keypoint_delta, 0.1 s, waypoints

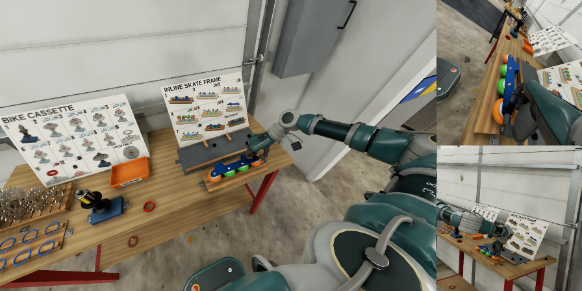R 164 527 397, 0 100 1, -99 0 -10, 14, tips 17 26 106, 18 67 108, 7 44 74, -10 40 66, -21 39 59. Base. Head -23 48. Camera 576, 0 74 67, 100 0 0

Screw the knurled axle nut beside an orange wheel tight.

R498500499486499528513499470t499499500i500499500m500500500r500500500l500500500 B500500500 E501500
